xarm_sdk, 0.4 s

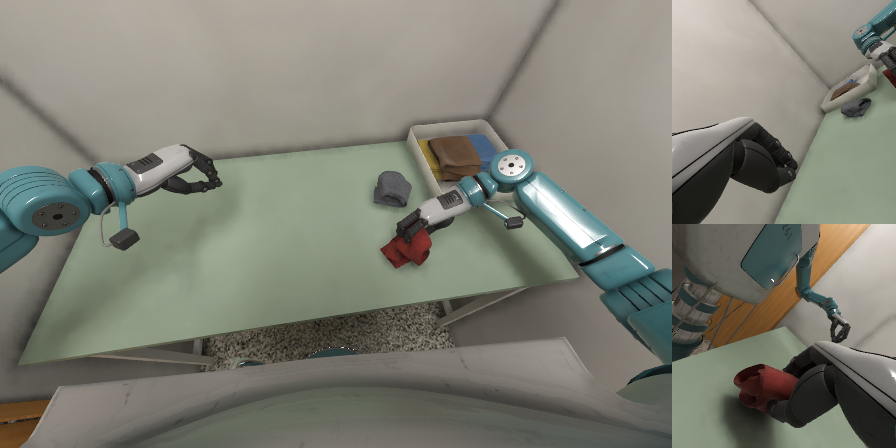R 389 -205 863, -7 33 -94, -16 93 33, 20, tips 15 29 124, 21 62 125, 4 66 125. L 480 211 986, 36 -30 -88, -67 57 -47, 0, tips 14 -42 123, 22 -50 125, 4 -50 126. Base. Head -5 58. Camera 136 -6 1350, 53 -5 -85, -9 -100 0
right.set_servo_cartesian([389.4, -204.7, 862.6, 160.4, -0.5, -169.8])
right.set_gripper_position(181)
right.move_thumb(15.0, 28.7, 123.9)
right.move_index(21.1, 62.3, 124.8)
right.move_middle(4.3, 65.8, 124.9)
left.set_servo_cartesian([479.8, 210.8, 986.2, -152.1, 0.0, -130.5])
left.set_gripper_position(0)
left.move_thumb(13.6, -42.0, 123.1)
left.move_index(22.0, -50.2, 125.4)
left.move_middle(4.4, -50.2, 125.8)
base.move(0.0, 0.0, 0.0)
head.move(-4.9, 58.1)

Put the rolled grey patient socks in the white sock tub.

right.set_servo_cartesian([392.9, -205.7, 892.8, 164.3, -0.4, -173.3])
right.set_gripper_position(177)
right.move_thumb(15.2, 28.9, 123.8)
right.move_index(21.0, 62.2, 124.8)
right.move_middle(4.3, 65.9, 124.2)
left.set_servo_cartesian([479.8, 210.8, 986.1, -152.1, 0.0, -130.5])
left.move_thumb(13.6, -43.1, 122.2)
left.move_index(22.0, -47.6, 124.7)
left.move_middle(4.6, -49.7, 124.4)
base.move(-0.1, 0.0, 0.0)
